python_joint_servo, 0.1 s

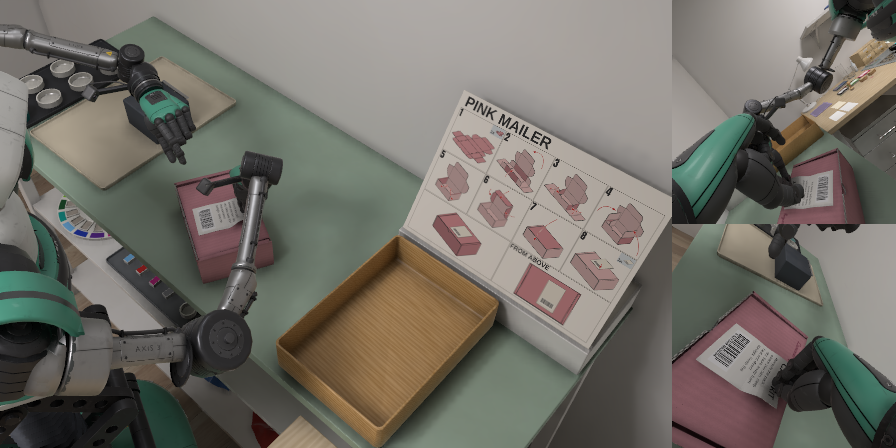R joints 65 7 -60 80 69 -74 -28, 480 130 889, 0 -2 -100, 6 100 -2, 0, tips 15 44 123, 22 50 125, 4 48 124, -12 51 122, -27 52 110. L joints 21 100 -29 118 -6 54 80, 376 212 1004, 9 -58 -81, -13 80 -59, 40, tips 15 -9 124, 15 -84 126, 6 -44 74, -10 -40 66, -21 -39 59. Torso joints 240. Base. Camera 222 -832 1947, 29 60 -75, 90 -43 0
right.servo_j([1.138, 0.124, -1.039, 1.388, 1.210, -1.293, -0.495])
right.gripper.move(0.000)
right.move_thumb(0.015, 0.044, 0.123)
right.move_index(0.022, 0.050, 0.125)
right.move_middle(0.004, 0.048, 0.124)
right.move_ring(-0.012, 0.051, 0.122)
right.move_little(-0.027, 0.052, 0.110)
left.servo_j([0.360, 1.747, -0.501, 2.061, -0.112, 0.939, 1.396])
left.gripper.move(0.040)
left.move_thumb(0.015, -0.009, 0.124)
left.move_index(0.015, -0.084, 0.126)
left.move_middle(0.006, -0.044, 0.074)
left.move_ring(-0.010, -0.040, 0.066)
left.move_little(-0.021, -0.039, 0.059)
torso.move(0.240)
base.move(0.000, 0.000, 0.000)

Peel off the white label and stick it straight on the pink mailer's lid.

right.servo_j([1.143, 0.128, -1.040, 1.387, 1.208, -1.306, -0.492])
right.move_thumb(0.017, 0.061, 0.116)
right.move_index(0.020, 0.038, 0.120)
right.move_middle(0.004, 0.045, 0.123)
left.servo_j([0.360, 1.745, -0.496, 2.058, -0.115, 0.939, 1.399])
left.move_index(0.015, -0.083, 0.126)
